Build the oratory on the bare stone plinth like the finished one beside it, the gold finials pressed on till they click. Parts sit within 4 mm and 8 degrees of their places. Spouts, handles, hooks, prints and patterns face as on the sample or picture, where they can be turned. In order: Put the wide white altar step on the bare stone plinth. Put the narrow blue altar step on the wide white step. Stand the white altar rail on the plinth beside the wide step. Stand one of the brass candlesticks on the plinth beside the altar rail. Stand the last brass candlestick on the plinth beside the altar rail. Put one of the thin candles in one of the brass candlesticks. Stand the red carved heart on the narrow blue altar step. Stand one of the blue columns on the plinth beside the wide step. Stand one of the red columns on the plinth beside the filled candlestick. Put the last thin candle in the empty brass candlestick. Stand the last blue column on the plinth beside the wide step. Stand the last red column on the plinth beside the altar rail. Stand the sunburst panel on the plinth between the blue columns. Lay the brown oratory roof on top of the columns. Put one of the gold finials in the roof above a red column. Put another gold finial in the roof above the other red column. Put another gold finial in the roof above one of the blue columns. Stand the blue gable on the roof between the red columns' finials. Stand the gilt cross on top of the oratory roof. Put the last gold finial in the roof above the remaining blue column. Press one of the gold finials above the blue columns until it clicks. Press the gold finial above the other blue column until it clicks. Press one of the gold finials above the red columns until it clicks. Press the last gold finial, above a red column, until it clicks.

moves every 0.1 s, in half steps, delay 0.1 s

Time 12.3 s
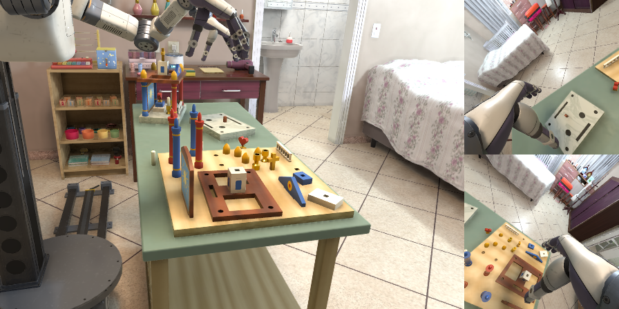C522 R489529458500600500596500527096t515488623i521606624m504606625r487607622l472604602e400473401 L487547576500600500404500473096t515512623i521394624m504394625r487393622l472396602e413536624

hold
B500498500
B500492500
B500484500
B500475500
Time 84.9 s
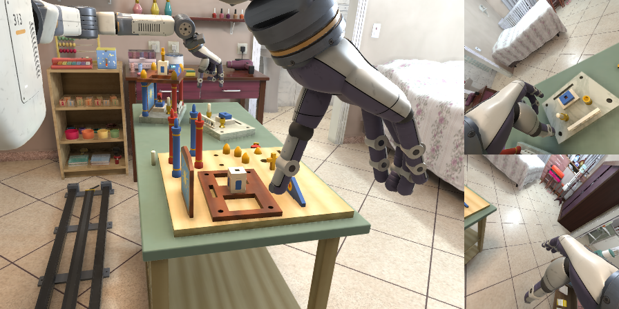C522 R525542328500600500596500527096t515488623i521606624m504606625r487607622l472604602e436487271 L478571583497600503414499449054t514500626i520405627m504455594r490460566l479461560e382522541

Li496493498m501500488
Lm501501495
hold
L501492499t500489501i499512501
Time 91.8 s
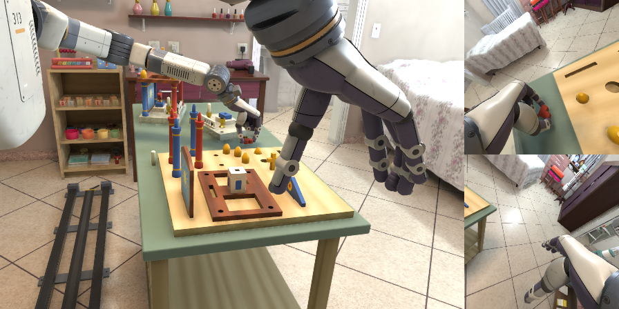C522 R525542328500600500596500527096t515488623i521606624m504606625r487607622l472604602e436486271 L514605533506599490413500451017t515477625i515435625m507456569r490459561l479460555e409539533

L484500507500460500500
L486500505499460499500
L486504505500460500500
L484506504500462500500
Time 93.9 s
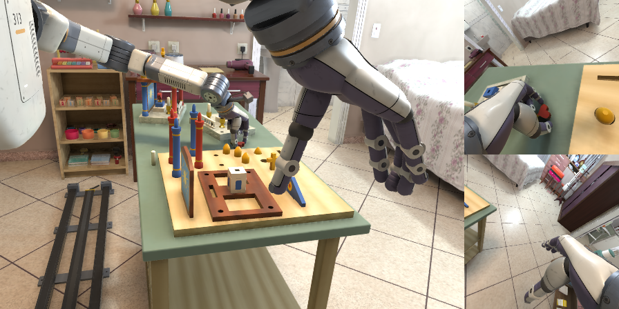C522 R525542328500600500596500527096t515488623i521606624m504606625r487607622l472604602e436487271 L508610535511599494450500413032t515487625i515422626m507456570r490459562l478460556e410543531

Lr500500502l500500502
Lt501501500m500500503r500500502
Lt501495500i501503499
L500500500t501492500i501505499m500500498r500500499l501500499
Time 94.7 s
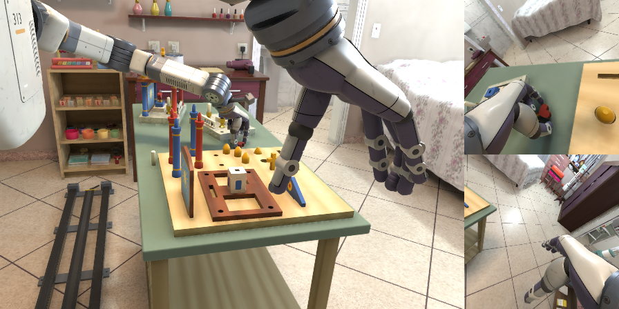C522 R525542328500600500596500527096t515488623i521606624m504606625r487607622l472604602e436487271 L508610535505600497449500414028t515484624i516425625m507456571r490460563l479461557e412543530

L506498497514500523500r500500502
L506498497515500524500t500501500i500499500r500500501l500500501
L504498496515500527500
L506498497516500529500
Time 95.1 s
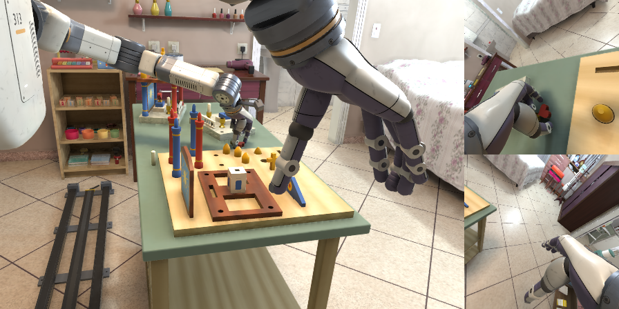C522 R525542328500600500596500527096t515488623i521606624m504606625r487607622l472604602e436486271 L508610535491599506449500414031t515485625i515421626m507456574r490460566l479461559e419543528

L506500497518500530500
L507502496519500531500
L506502497519500531500
L506502497518500530500
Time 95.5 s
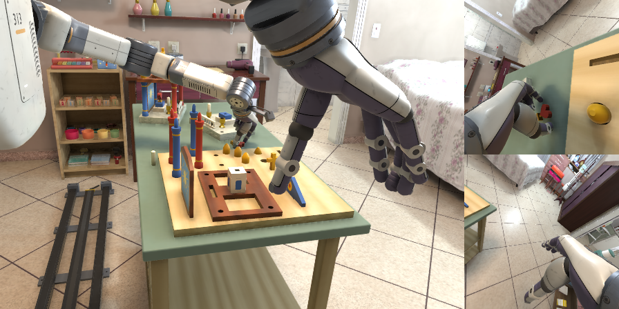C522 R525542328500600500596500527096t515488623i521606624m504606625r487607622l472604602e436486271 L508609535470594517450500414032t515485625i515421626m507456574r490460566l479461559e429543521

L506504497518500530500
L504504496518500530500
L504504496518500530500
L506504497518500527500
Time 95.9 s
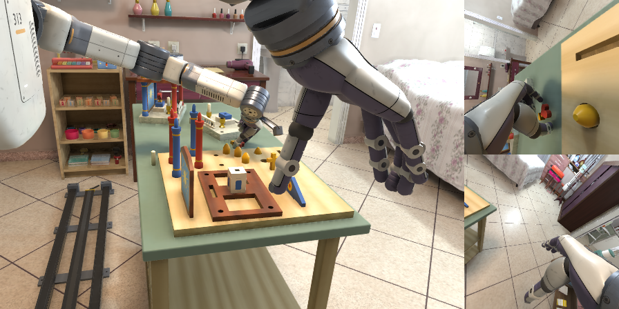C522 R525542328500600500596500527096t515488623i521606624m504606625r487607622l472604602e436486271 L509609535449581529450500414032t515485625i515421626m507456574r490460566l479461559e442544509

L506506497517500526500
L504506499514500523500
L503506497512500521500
L501506499512500519500
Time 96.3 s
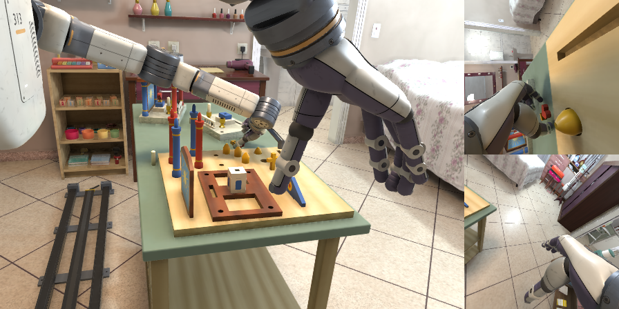C522 R525542328500600500596500527096t515488623i521606624m504606625r487607622l472604602e436486271 L509610534438570536450500413032t515485625i515421626m507456574r490460566l479461559e448545500

L501504499508500514500
hold
L500500500
hold
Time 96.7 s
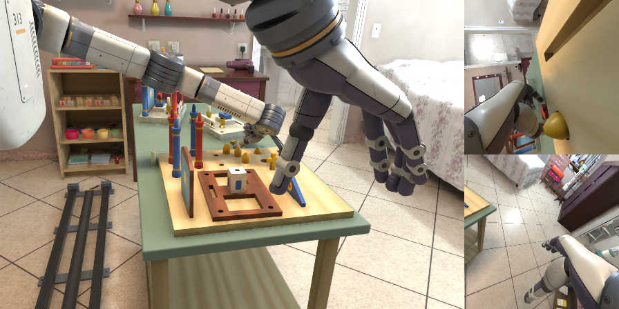C522 R525542328500600500596500527096t515488623i521606624m504606625r487607622l472604602e436486271 L509610534432563539450500413032t515485625i515421626m507456574r490460566l479461559e453547492

hold
L501500499501508499500t500495500i500505500
L501500496501512499500
L499502496501510499500t500494500i500505500
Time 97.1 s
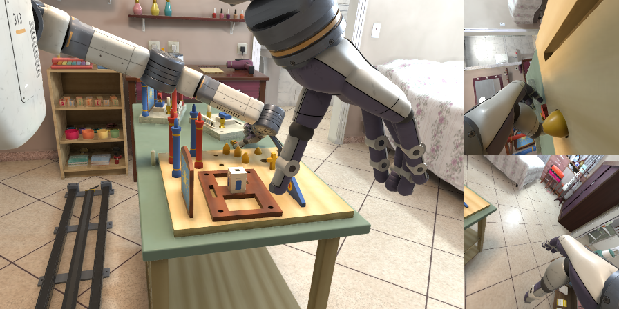C522 R525542328500600500596500527096t515488623i521606624m504606625r487607622l472604602e436487271 L509610534435563542446501416027t515482625i515425626m507456574r490460566l479461559e451547495

Lt500495500i500506500
Lt500495500i500506500
Lt501495500i500506500
Lt501494500i500506500
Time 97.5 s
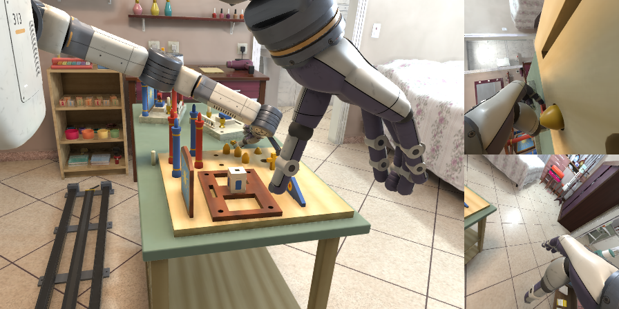C522 R525542328500600500596500527096t515488623i521606624m504606625r487607622l472604602e436487271 L509610534435563543445501417019t514478625i515430626m507456574r490460566l479461559e450547496

Lt501494500i500506500
Lt501496499i500504499
Lt501494498i501505498m500500498r500499498l500500498
Lm500500497r500500497
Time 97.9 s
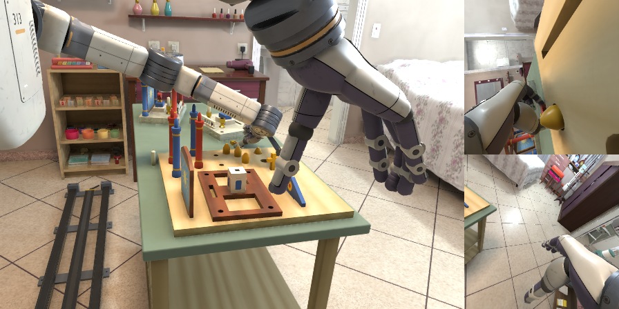C522 R525542328500600500596500527096t515488623i521606624m504606625r487607622l472604602e436487271 L509610534435563543445501417017t514476625i515433626m507456574r490460566l479461559e450547496

L500492500t501495499m500500497l501500497
L500478500m500500497r500500497e500482514
L499460501497500497500
L497442500493500490500m500500498l500499498
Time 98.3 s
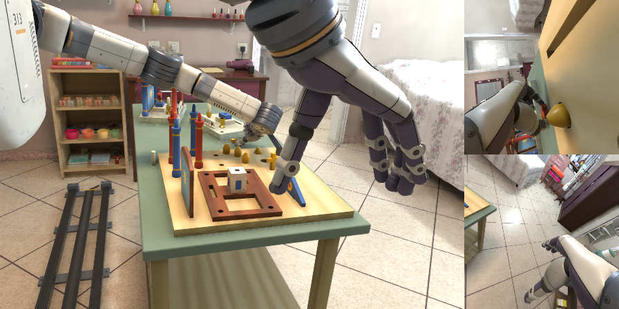C522 R525542328500600500596500527096t515488623i521606624m504606625r487607622l472604602e436487271 L509608534435563543445501417016t515476624i515433625m507456570r490460562l479461556e450545497

L494436503488498481500
L490446504482498476500
L487462504479498470500
L486472503477498467500
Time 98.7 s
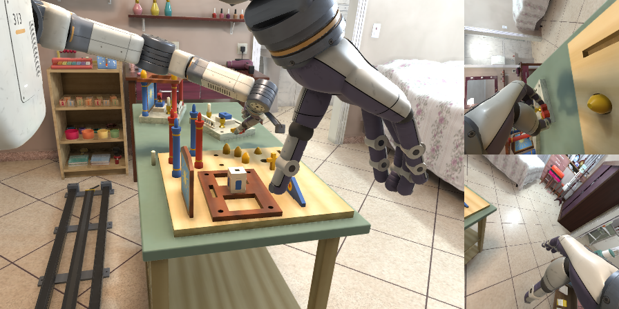C522 R525542328500600500596500527096t515488623i521606624m504606625r487607622l472604602e436487271 L508597534447577535446501416016t515476624i515433625m507456569r490460561l479460555e441537513

L486480503478498466500
L486486503478498468500
L487490504478498468500e441492546
L487494504479498467500e441490543
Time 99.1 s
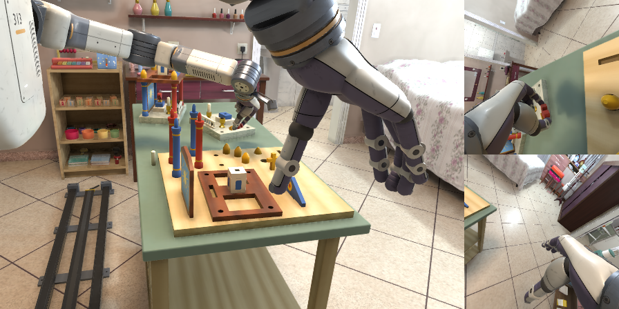C522 R525542328500600500596500527096t515488623i521606624m504606625r487607622l472604602e436487271 L506594534466592522446500416016t515476624i515433625m507456569r490460561l479460555e429536524

L484496504478498466500e434498541
L486496503478498466500e433502537
L484498504479498467500
L486500503479498467500t500495499r500499499
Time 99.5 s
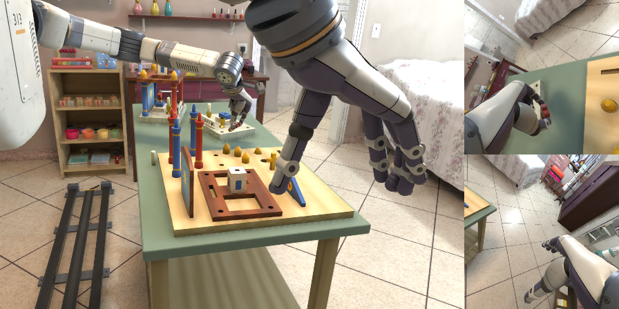C522 R525542328500600500596500527096t515488623i521606624m504606625r487607622l472604602e436487271 L504593534489599508448501415016t515476624i515433625m507456569r490460561l479460555e416536531

L486502503479500467500
L487500504478500466500
L484502504478498466500
L484504504478498466500
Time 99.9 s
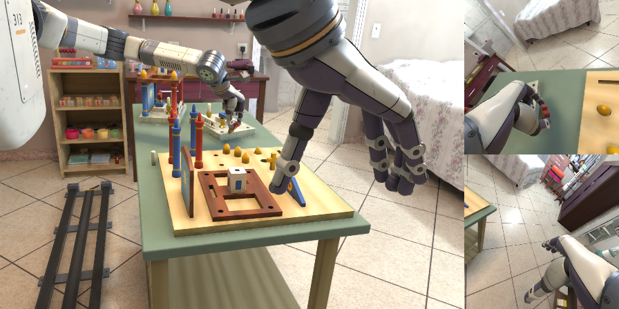C522 R525542328500600500596500527096t515488623i521606624m504606625r487607622l472604602e436487271 L502593534512599493449500414016t514476624i515433625m507456569r490459561l479460555e402536536

L486506503479498467500
L486506503479498467500
L486510503479498467500
L484510504481498466500
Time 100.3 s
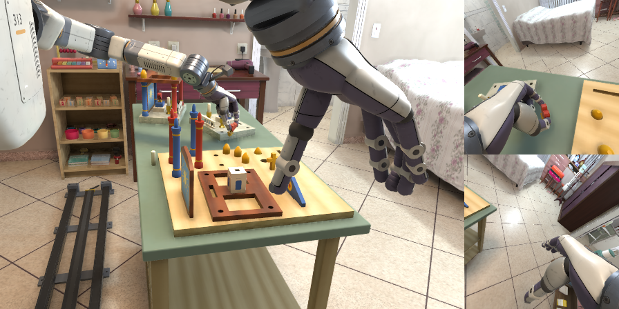C522 R525542328500600500596500527096t515488623i521606624m504606625r487607622l472604602e436487271 L500594534534592480450500414016t514476624i515433625m507456569r490459561l479460555e390535538

L486514503482500467500
L489516503484500471500
L493520501486500477500
L494526500492498486500
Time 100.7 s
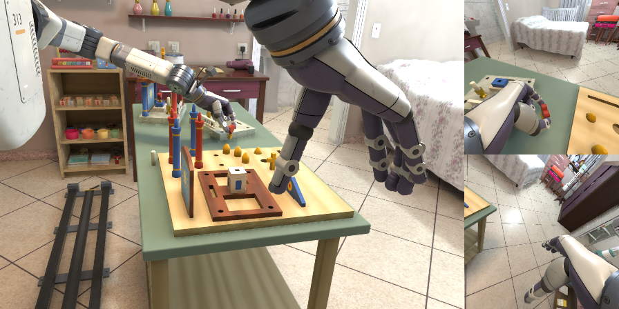C522 R525542328500600500596500527096t515488623i521606624m504606625r487607622l472604602e436487271 L499597534551581471450500413016t514476624i515433625m507456569r490459561l479460555e384535539

L497524500496498493500
hold
L500504500
hold
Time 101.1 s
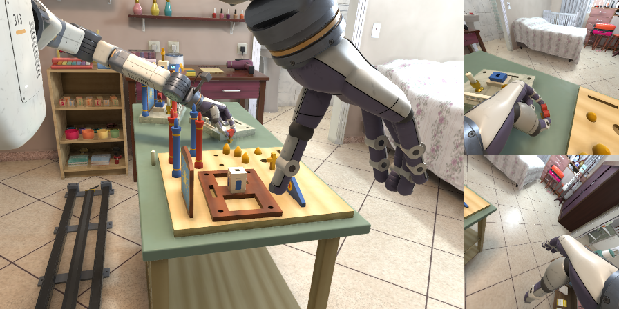C522 R525542328500600500596500527096t515488623i521606624m504606625r487607622l472604602e436487271 L498600534555578469451500413016t514476624i515433625m507456569r490459561l479460555e382537538

hold
L500504500499500499500
L499510501496502496500
L499512501
L499510501
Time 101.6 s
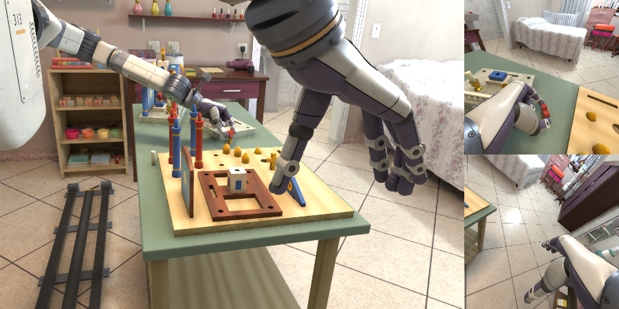C522 R525542328500600500596500527096t515488623i521606624m504606625r487607622l472604602e436487271 L498601534556576468450500413016t514476624i515433625m507456569r490459561l479460555e381537538

L500508500
L500508500
hold
hold
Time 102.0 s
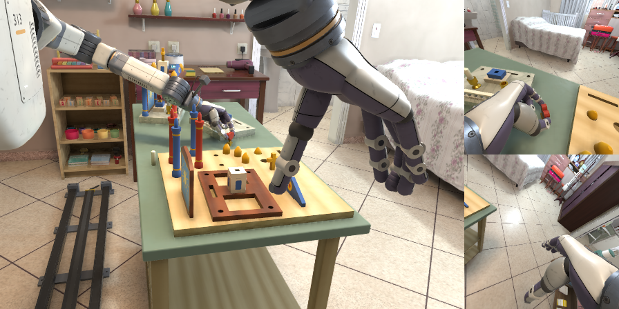C522 R525542328500600500596500527096t515488623i521606624m504606625r487607622l472604602e436487271 L498603534556576467450500413016t514476624i515433625m507456569r490459561l479460555e382538538

hold
Lt500496499i500503499
Lt500499500i500501500
Lt500501500i500499500
Lt500503500i500497500
Lt500505500i500495500
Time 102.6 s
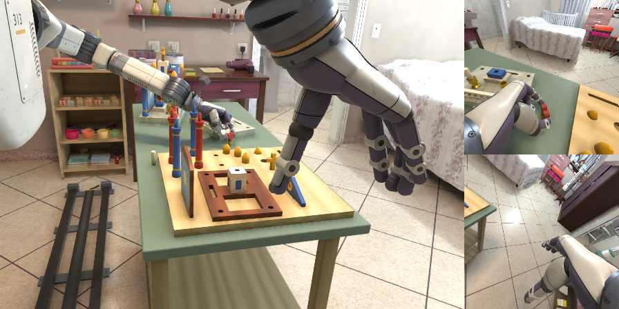C522 R525542328500600500596500527096t515488623i521606624m504606625r487607622l472604602e436487271 L498603534556576467450500413017t514476624i515432625m507456569r490459561l479460555e382538538

Lt501508500i500491500m500500502r500500502l500500502
Lt501506500i500493500m500500504r500501503l500501503
Lm500500504r500502503l500501504
Lt500501500m500500503r500501503
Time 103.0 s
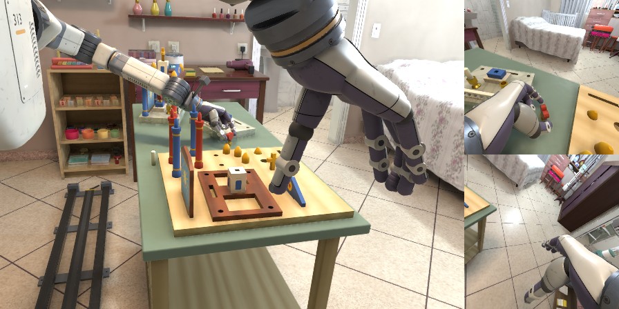C522 R525542328500600500596500527096t515488623i521606624m504606625r487607622l472604602e436487271 L498603534556576468450500413029t515484624i515423625m507456571r491459563l479460557e382538538

hold
hold
Lm499500501r499500501l500500501
L500496500
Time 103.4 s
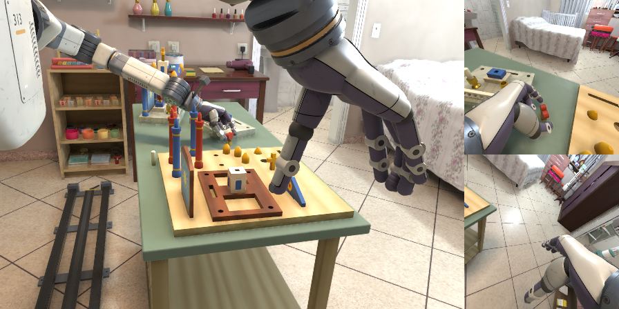C522 R525542328500600500596500527096t515488623i521606624m504606625r487607622l472604602e436487271 L498603534556576468450500413030t515485624i515423625m507456573r491460565l479461559e382538538

L500480500m500500501
L500462500
L500450500
L500452500e494472506
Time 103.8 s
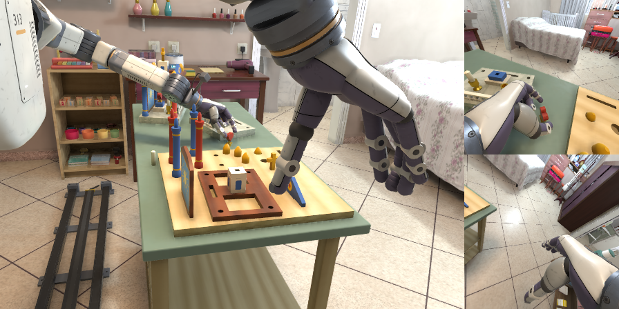C522 R525542328500600500596500527096t515488623i521606624m504606625r487607622l472604602e436487271 L498599534556576468450500413030t515485624i515423625m506456574r490460566l478461560e381536538

L500468500
hold
hold
hold
